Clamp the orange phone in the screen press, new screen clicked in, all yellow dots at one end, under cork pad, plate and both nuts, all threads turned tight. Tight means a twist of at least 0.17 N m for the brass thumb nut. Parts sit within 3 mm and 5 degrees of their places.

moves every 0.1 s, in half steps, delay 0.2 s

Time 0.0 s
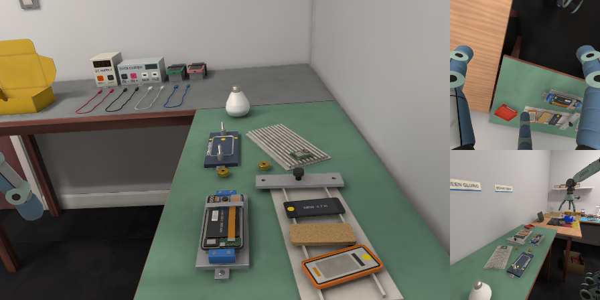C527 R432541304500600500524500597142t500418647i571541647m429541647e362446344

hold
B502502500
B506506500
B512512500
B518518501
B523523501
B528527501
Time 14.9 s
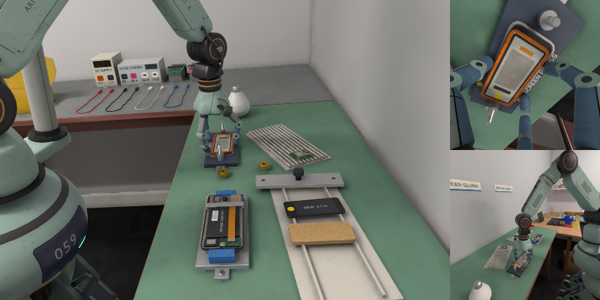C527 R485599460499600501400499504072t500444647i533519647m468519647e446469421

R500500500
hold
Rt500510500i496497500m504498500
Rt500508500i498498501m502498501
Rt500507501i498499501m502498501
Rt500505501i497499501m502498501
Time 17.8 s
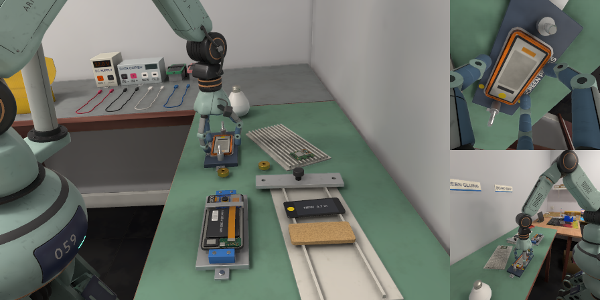C527 R485599459499600501400499505076t500440648i532520649m465521650e446468421

hold
hold
R500470500t500501500i496498500m506497499
R502436496500502500500i494497499m509495498
R516420476500514500500t500502499i497498498m503498498
R535422452500530500500t500503499i502500498m498501498
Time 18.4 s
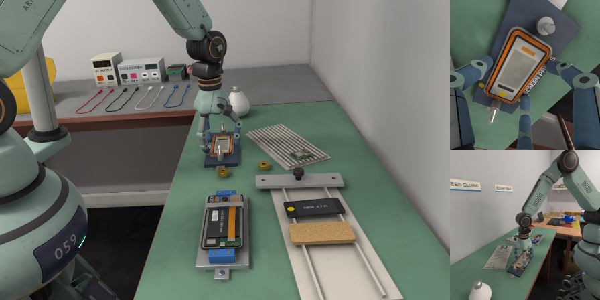C527 R485594459499600501400499505076t500443648i534521650m465520650e443465418

R553442429500544500500t500503499i504501498m495502498
R563468413500550500500
R568482406498554501500i502501499m498501499
R569490408498558501500m499501499
R569496408500560500500
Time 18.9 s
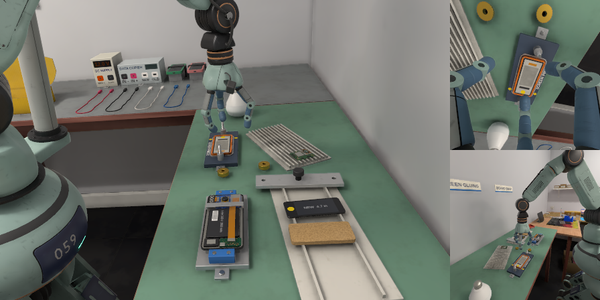C527 R497579441500600501408499540073t500447647i534520647m465520647e442459405

R566500408499560498500t500501500
R568504406497560500500
R567508409497560500500
R568514406498560501500
R566520408500556500500
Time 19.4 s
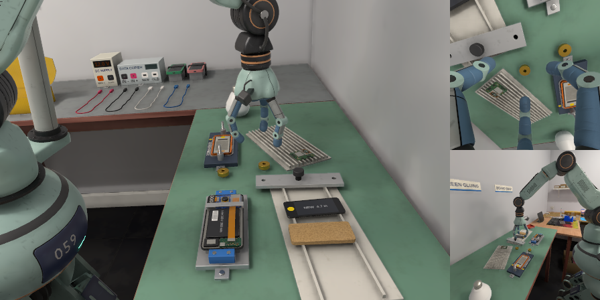C527 R515578416500600501444499583074t500447647i535521647m464521647e450464396

R563528413499550498500
R555534425499544498500
R540542448499534498500
R524544469499522498500
R510526487499512498500
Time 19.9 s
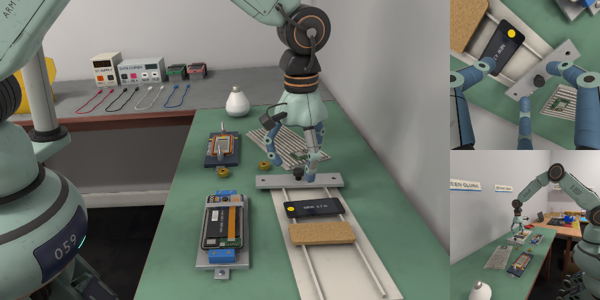C527 R532586393499600501489499599074t500448647i535521647m464521647e461475387

R502508496
R500500500
hold
Rt500496500i491494500m509495500
hold
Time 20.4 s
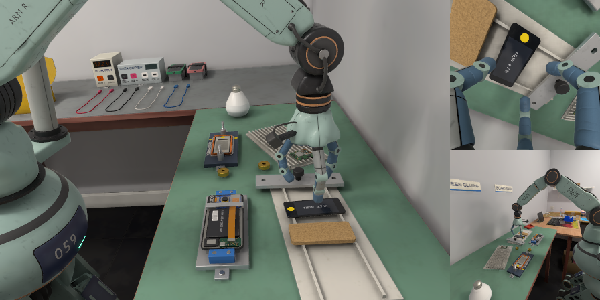C527 R534591390500600500497500600074t500448647i535521647m464521647e463477387

Ri491494500
Rm506497500
hold
Ri498499500
Rm501499500
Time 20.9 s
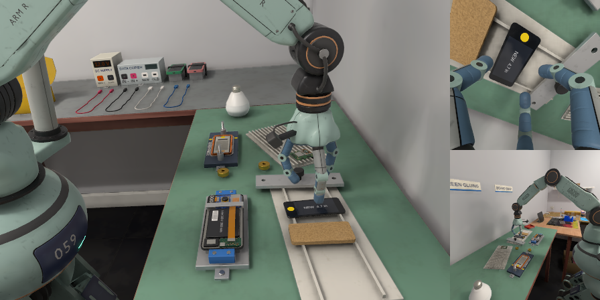C527 R534591390500600500497500600061t500444647i526514647m475515647e463477387

hold
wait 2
R500516497
R502530493498498501500
R502538493
R500538497
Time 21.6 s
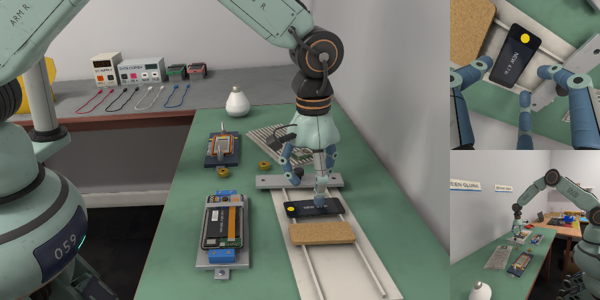C527 R534594389500600500496500600059t500444647i524514647m475514647e464479387

R499530498
R500520500
R500510500
hold
hold
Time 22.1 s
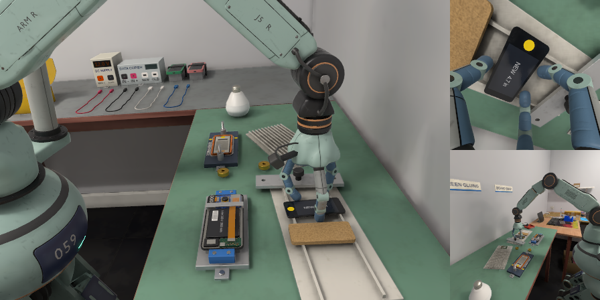C527 R534601389500600500496500600059t500444647i524514647m475514647e467482387

R500500500
Rt500506500i498499500m501499500
Rt500505500
Rt500505500
Rt500504500i498499500m502499500
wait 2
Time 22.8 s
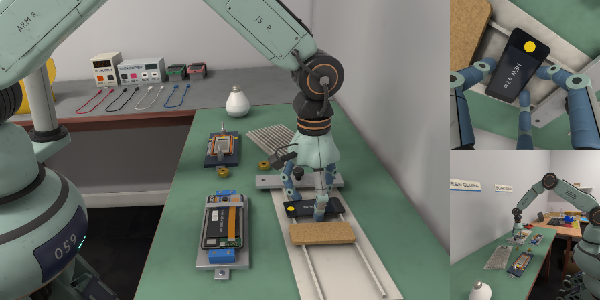C527 R534601389500600500496500600053t500449647i522513647m477513647e467482387

hold
hold
Rm501499500
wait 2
R500486500
R500468500
R498448501
R498440504
R490448513
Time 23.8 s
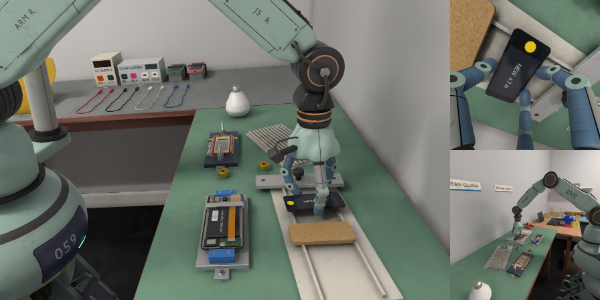C527 R534594389500600500496500600053t500450647i522513647m477513647e464479387

R487464522
R490480516
hold
hold
hold
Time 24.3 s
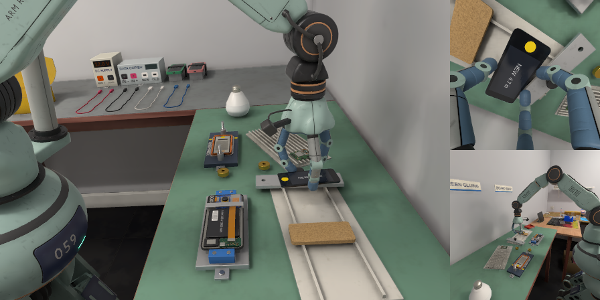C527 R532586392500600500496500600053t500450647i522513647m477513647e460474388

R493482511500510500500
R485464526500522500500
R470460551500536500500
R458466574500548500500
R450474589500558500500
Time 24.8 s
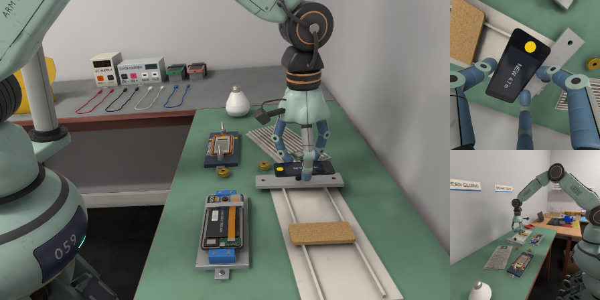C527 R528580398500600500512500599053t500450647i522513647m477513647e456469390

R446482595503566500500
R445488593503568500500
R445494593500568500500
R446500595500570500500
R446504598501572502500
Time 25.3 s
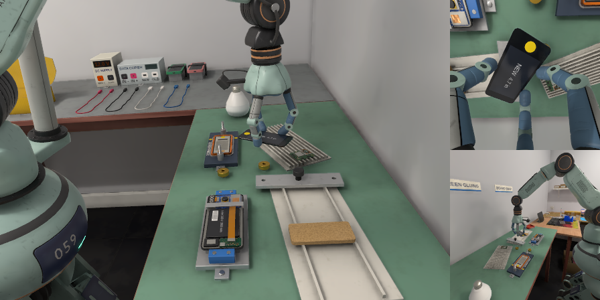C527 R514575423501600499566500575053t500450647i522513647m477513647e447462400

R446510595501570502500
R445516596500570500500
R446526595500566500500
R450538587500560500500
R463556565501546502500
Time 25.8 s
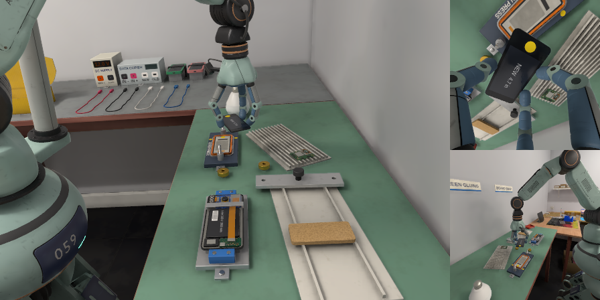C527 R500579450501600498598499520053t500450647i522513647m477513647e443462412

R480568538503530500500
R492564515502516499500
R497550503
R500528500
hold
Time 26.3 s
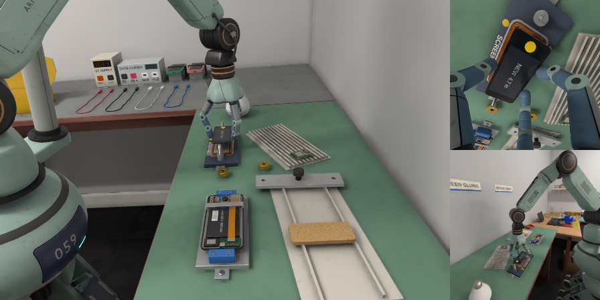C527 R494595460501600498600499495053t500450647i522513647m477513647e448470421

hold
hold
R499506498503500500500
R497512497
R497514497
R499510498
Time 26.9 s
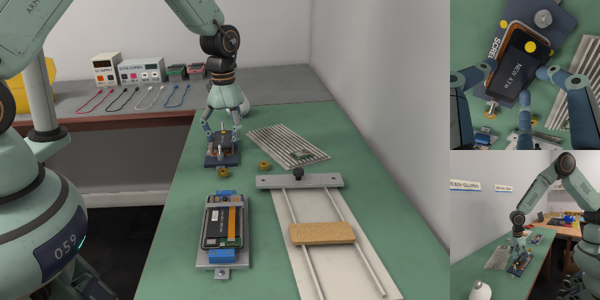C527 R494597459501600499600499495053t500450647i522513647m477513647e449471421

R500506500
hold
hold
Rt500494500i501501500m499501500
hold
Rt500494500
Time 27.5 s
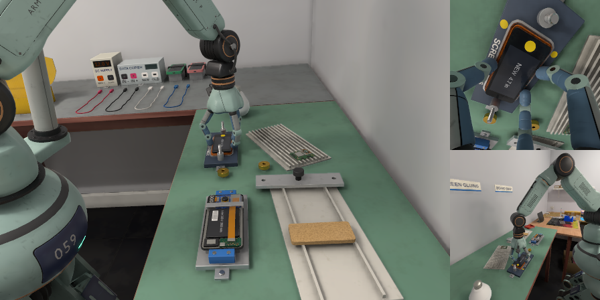C527 R494598459501600499600499495052t500450647i522513647m478513647e449471421

Ri502501500m498501500
Rt500500499
Rt500501500
Rt500502500i502500500m498500500
hold
Ri502500500m498501500
Ri501501500
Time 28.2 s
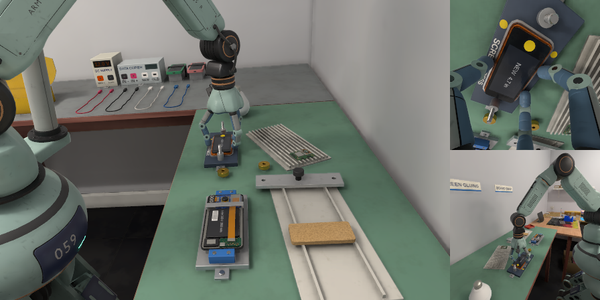C527 R494598459501600499600499495060t500445647i525514647m474515647e449471421

Ri501501500
Ri501501500m499501500
R500498500i507504499m494503499
R500490500
R496482501
R483484501501500502500
R469492500
R463498502501498502500
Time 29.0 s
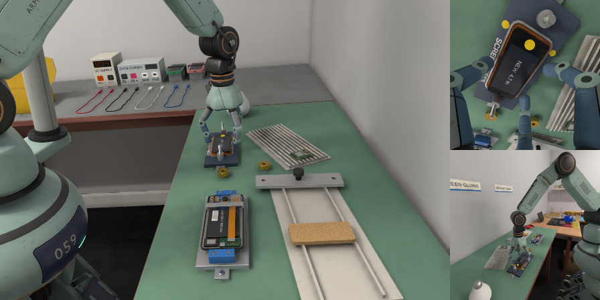C527 R492596459501600500600499495070t500445647i532519646m468518646e447469420

R464502501
R477506501
R493508501
R500510500
R500508500
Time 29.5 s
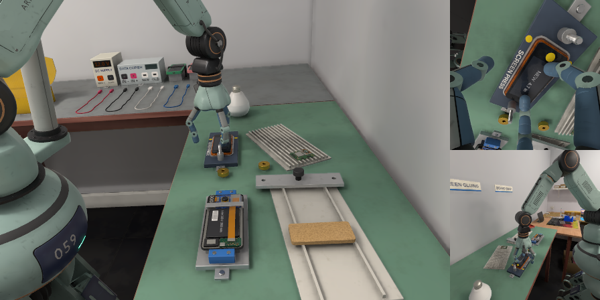C527 R485596460500600500600500496071t500445647i533519646m467519646e445467420

R500510500m500501501
R500514500i500501501m500502502
R500516500
R500520500i500502502m502502502
R500524500i499502503m501502502
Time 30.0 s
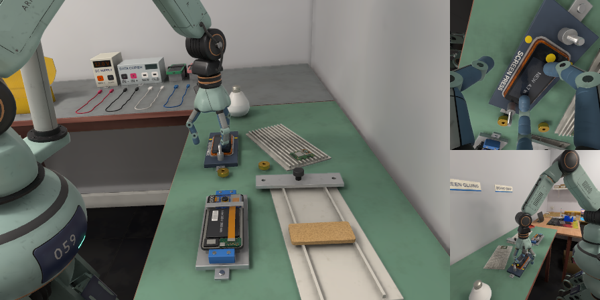C527 R486597460501600500600499496070t500445647i533518646m467518646e445468421

R499526498
R499526498
hold
hold
R499498498m501501501
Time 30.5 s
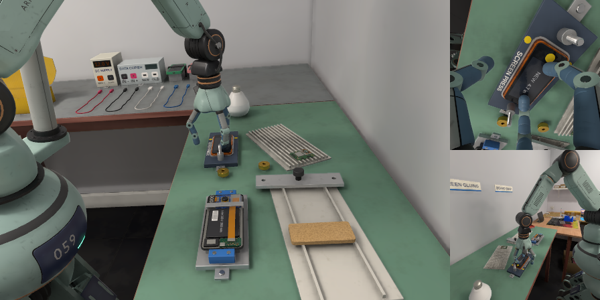C527 R486597460502600501600498496070t500445647i532518647m467517646e445468421

R500470497
R505448491
R507442484
R505464488
hold
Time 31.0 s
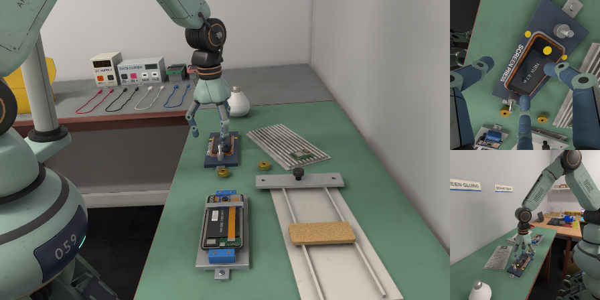C527 R486588458500600501600500496070t500445647i532520649m468519647e441463417

hold
hold
R512480477500490500500
R527462451500478500500
R541464424500466500500
